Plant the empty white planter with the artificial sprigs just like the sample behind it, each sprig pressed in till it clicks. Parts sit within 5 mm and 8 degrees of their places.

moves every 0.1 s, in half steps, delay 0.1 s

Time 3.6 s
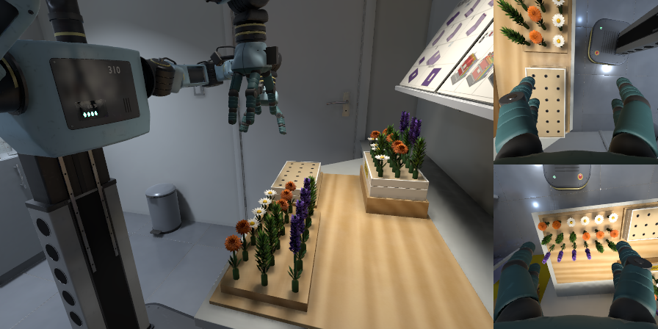C518 R502516384500600500541500591112t519434631i519566631m481566631r481434631e435454346 L510538452487596477409498542112t519566631i519434631m481434631r481566631e461492521

Re504502503 L504470369500668462500e608492403
Re502504502 L501464387508654463500e591472405
L500462407513634468500e572462410
L499464429516610472500e551458427
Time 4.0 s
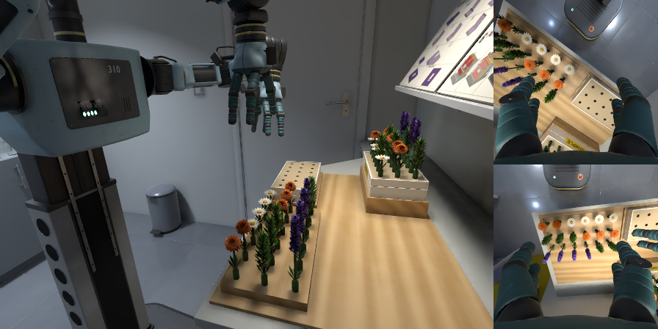C518 R502516384500600500541500591112t519434631i519566631m481566631r481434631e435454346 L511534431490599489482509598112t519566631i519434631m481434631r481566631e480493506

L498470449515584478500e535460443
L499478467510556485500
L498486484505530493500
L499494494503512496500
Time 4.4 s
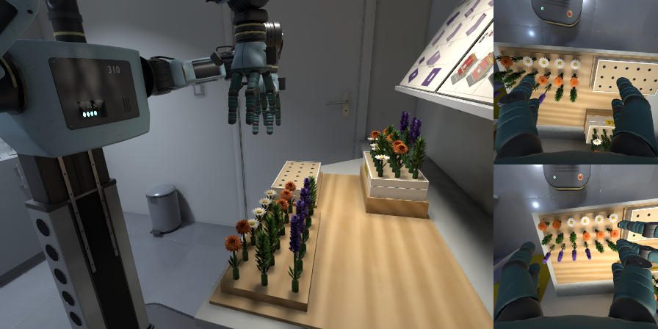C518 R502516384500600500541500591112t519434631i519566631m481566631r481434631e435454347 L511530423499600499529501596112t519566631i519434631m481434631r481566631e487487495

hold
hold
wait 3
L494496499
hold
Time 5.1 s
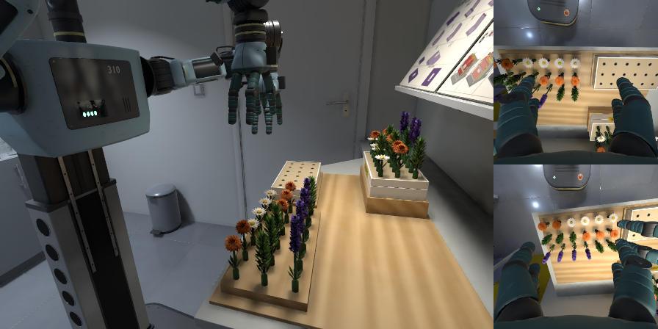C518 R502516384500600500541500591112t519434631i519566631m481566631r481434631e435454347 L511529423500600500532500595112t519566631i519434631m481434631r481566631e487486494

L494496497
hold
hold
hold
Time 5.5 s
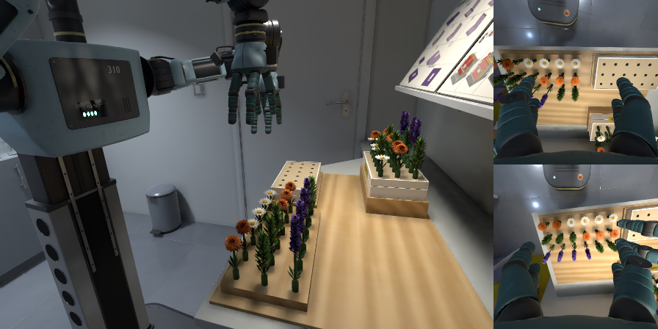C518 R502516384500600500541500591112t519434631i519566631m481566631r481434631e435454347 L511529423500600500532500595112t519566631i519434631m481434631r481566631e487486494

R488498484 L496508499t500497500i500504500m500504500r500496500
R480498469 L496518499t500488500i500512500m500512500r500488500
R469498449 L496530499t500488500i500512500m500512500r500488500
R460498433 L496538499t500489500i500511500m500511500r500489500
R455500424 L496542499t500489500i500511500m500511500r500489500
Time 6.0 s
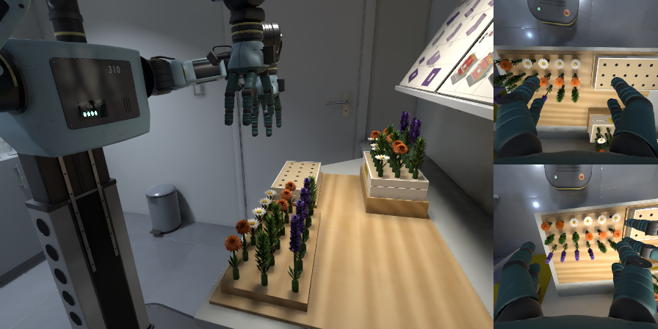C518 R500516381500600500541500591112t519434631i519566631m481566631r481434631e433452343 L511531423500600500532500595097t519556631i519443631m481443631r481557631e487487494

R453498422 L496544499t500489500i500511500m500511500r500489500
R453498422 L498544500t500489500i500511500m500511500r500489500
R453498422 L498546500t500489500i500511500m500511500r500489500
R451500422 L498546500t500489500i500511500m500511500r500489500
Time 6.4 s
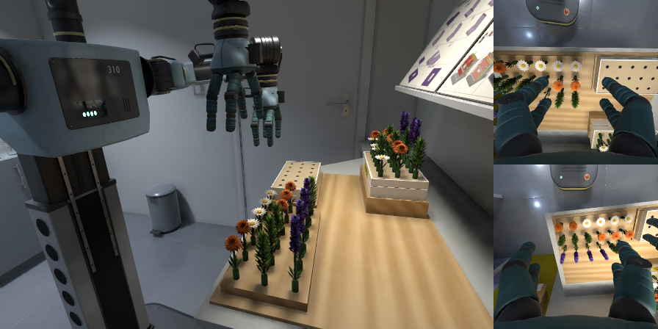C518 R493516368500600500541500591112t519434631i519566631m481566631r481434631e426448331 L511539423500600500532500595072t519543631i519455631m481455631r481545631e487489495

R453500420 L496546499t500489500i500511500m500511500r500489500
R451500422 L496546499t500488500i500512500m500512500r500488500
R453498422 L496546499t500489500i500512500m500512500r500488500
R453498422 L498546500t500494500i500511500m500511500r500489500
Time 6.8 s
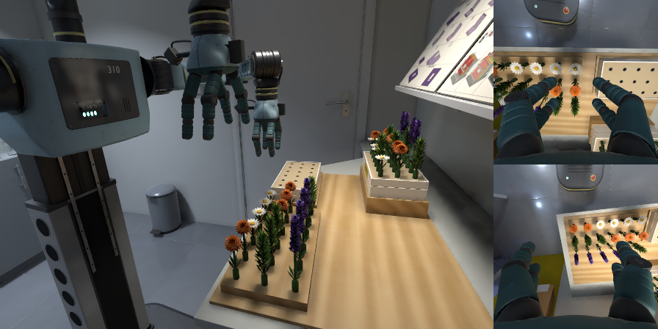C518 R486516355500600500541500591112t519434631i519566631m481566631r481434631e418446321 L511547423500600500532500595047t519530631i519467632m481467632r481533632e487492495

R453498422 L498546500t500496500i500506500m500506500r500494500e503508496
R453500422 L498546500t500496499i500505499m500505499r500495499
R453500422e448520446 L496546499t500498500i500502500m500502500r500498500
R453500422e448530440 L496546499
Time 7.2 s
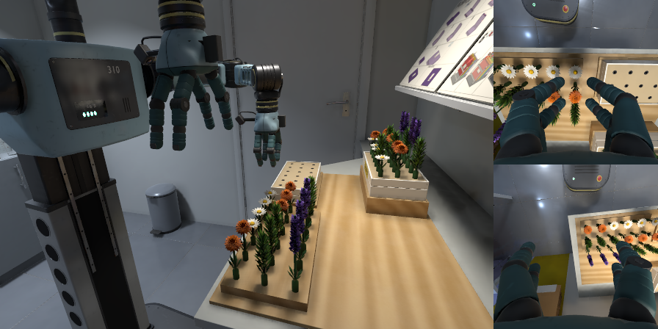C518 R479516342500600500541500591112t519434631i519566631m481566631r481434631e409447312 L511555423500600500532500595029t519523631i519477631m481477631r481523631e487494495

R453498422e449540438 L498546500
R453498422e448544442 L498546500
R453500422e448550444 L498546500
R453500422e447546451 L498546500
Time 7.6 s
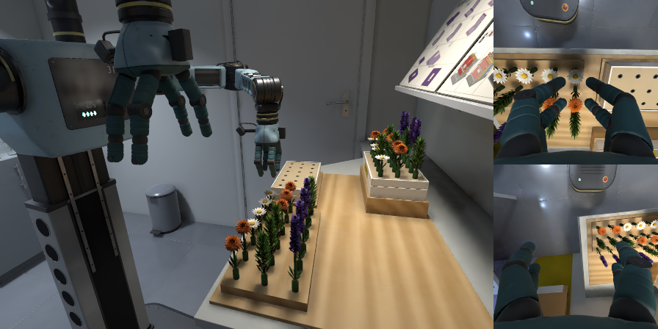C518 R471515329500600500541499591112t519434631i519566631m481566631r481434631e399452302 L511563423500600500532500595027t519522631i519478631m481478631r481522631e487496495

R455500424e450546458 L498544500
R460500433e457544465 L498540502
R468498447 L498532502
R479498466
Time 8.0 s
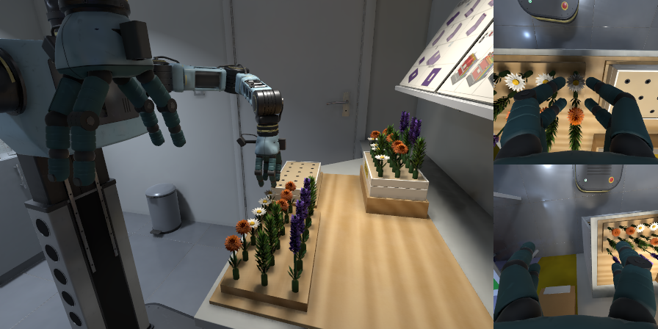C518 R464516317500600501541499591112t519434631i519566631m481566631r481434631e390460294 L511570423500600500532500595027t519522631i519478631m481478631r481522632e488499494

hold
hold
hold
hold
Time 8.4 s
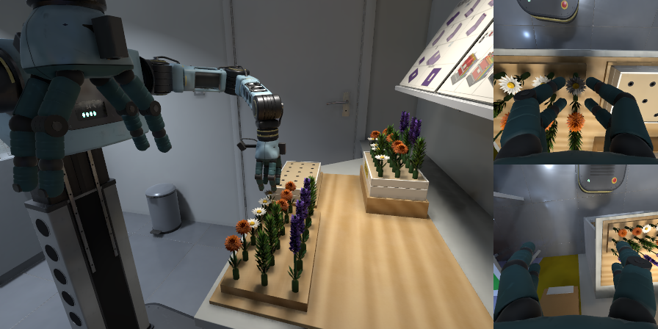C518 R462516312500600500541500591112t519434631i519566631m481566631r481434631e387463292 L511573423500600500532500595027t519522631i519478631m481478631r481522632e488500493

hold
hold
R496498501 L500500502
hold
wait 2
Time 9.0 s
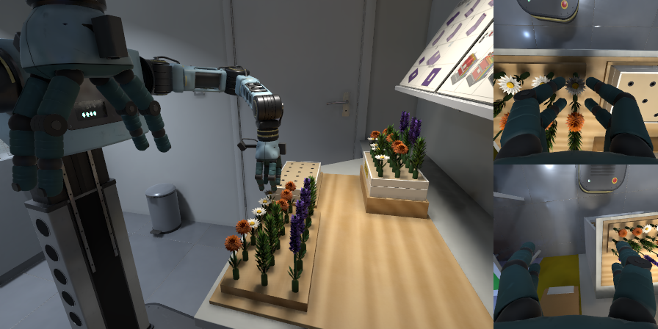C518 R461515312500600500541500591112t519434631i519566631m481566631r481434631e387463292 L511573423500600500532500595027t519522631i519478631m481478631r481522632e488500494

L498512500
L498526500t500499500i500501500m500501500r500499500
L496534499
L498532502
L498520502
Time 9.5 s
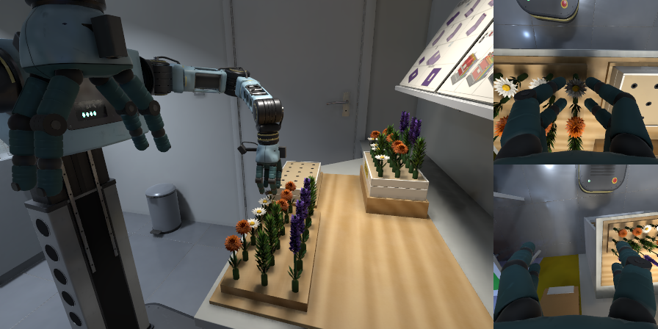C518 R461515312500600500541500591112t519434631i519566631m481566631r481434631e387463292 L511576423500600500532500595026t519521631i519479631m481479631r481521631e488501493

hold
hold
Lt500494500i500506500m500506500r500494500
hold
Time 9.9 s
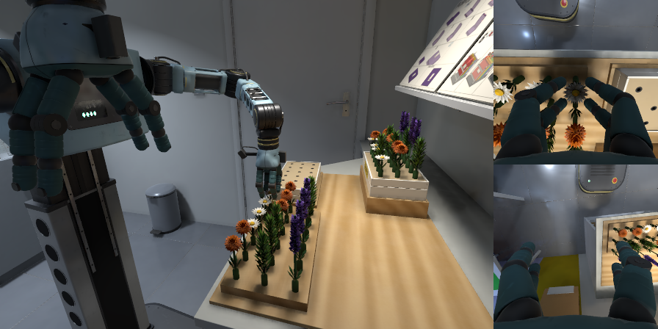C518 R461515312500600500541500591112t519434631i519566631m481566631r481434631e387463292 L511579423500600500532500595026t519521631i519479631m481479631r481521631e488502493

Lt500494500i500506500m500506500r500494500
Lt500497498i500504498m500504498r500496498
Lt500495497i500509496m500509496r500491496
Lt500493497i500512495m500512495r500489495
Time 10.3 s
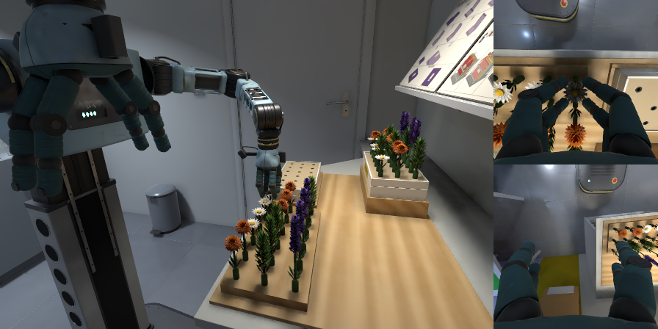C518 R461515312500600500541500591112t519434631i519566631m481566631r481434631e387463292 L511579423500600500532500595019t519517632i519482632m481482632r481518632e488502493

Lt500494498i500511496m500511496r500490496
hold
Lr500491497
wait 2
L498466500
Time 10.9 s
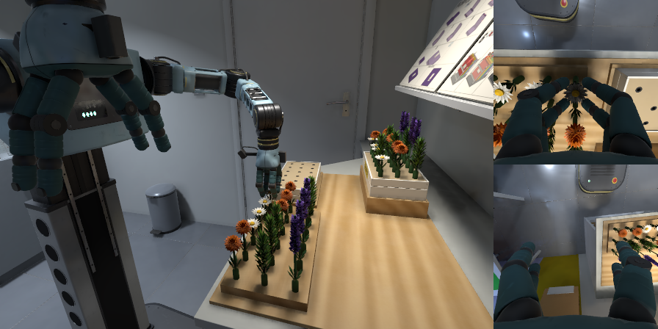C518 R461515312500600500541500591112t519434631i519566631m481566631r481434631e387463292 L511579423500600500532500595016t519516631i519483631m481483631r481516631e488502493

L499434504
L508414527
L518412555
L529424589500502500500
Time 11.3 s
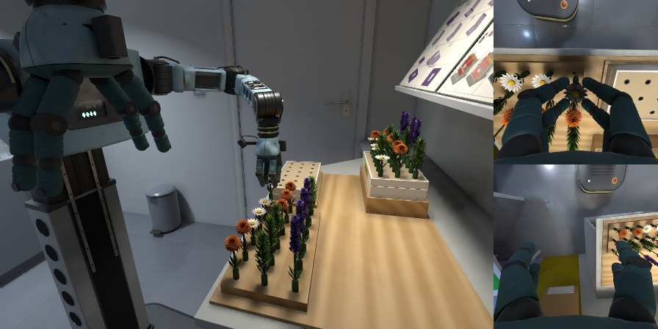C518 R461515312500600500541500591112t519434631i519566631m481566631r481434631e387463292 L512569425500600500532500595016t519516631i519484631m481483631r481516631e487499495

L538438613
L543456628
L546470634
L548480639
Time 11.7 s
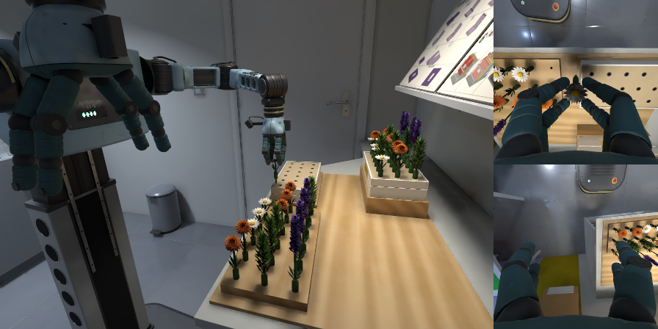C518 R461515313500600500541500591112t519434631i519566631m481566631r481434631e387463292 L518559443500600499533501595016t519516631i519484631m481483631r481516631e479496506

L546488638
L546494640
L548498641
L548502641
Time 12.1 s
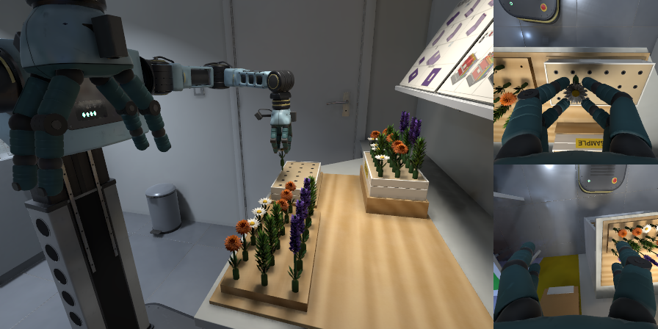C518 R461515313500600500541500591112t519434631i519566631m481566631r481434631e387463292 L526557466500600499533501595016t519516631i519484631m481483631r481516631e470495515

L548504639
L548504637
L545504632
L539504617
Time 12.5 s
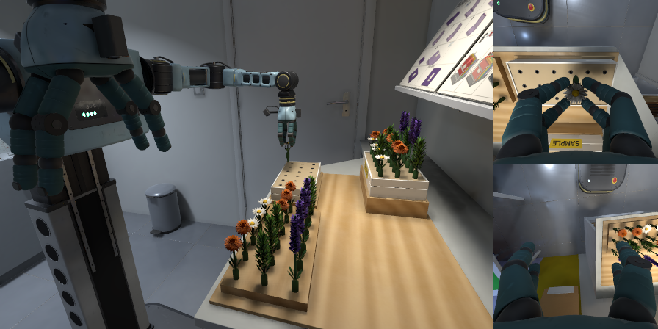C518 R461515313500600500541500591112t519434631i519566631m481566631r481434631e387463292 L535558488500600499533501595016t519516631i519484631m481484631r481516631e465494519

L532504596
L519504562
L509502532
hold
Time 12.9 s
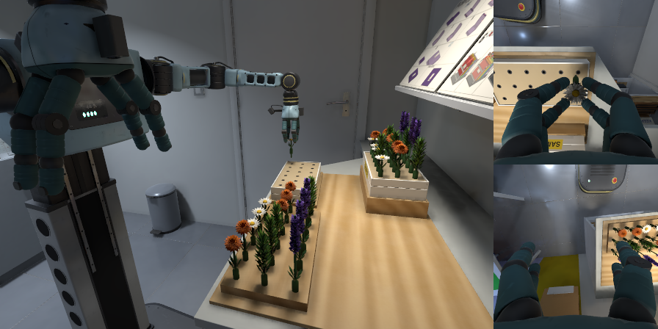C518 R462515313500600500541500591112t519434631i519566631m481566631r481434631e387463292 L540559503500600499533501595016t519516631i519484631m481483631r481517631e465494519

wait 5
L498498498
hold
hold
hold
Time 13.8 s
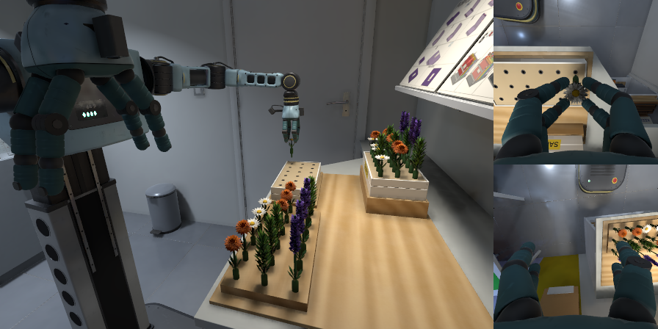C518 R462515313500600500541500591112t519434631i519566631m481566631r481434631e387463292 L540559504500600500533500595017t519517631i519483631m481483631r481517631e465494519

L498516498
L498534498
L498538498
L498532500
L498524500
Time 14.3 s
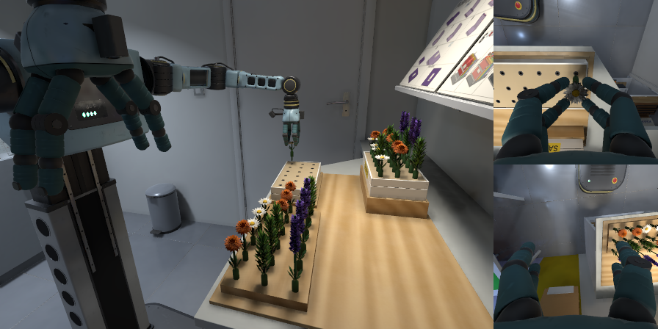C518 R461515313500600500541500591112t519434631i519566631m481566631r481434631e387463292 L540563504500600500533500595017t519517631i519483631m481483631r481517631e466495518

L496518499
L496512499
hold
hold
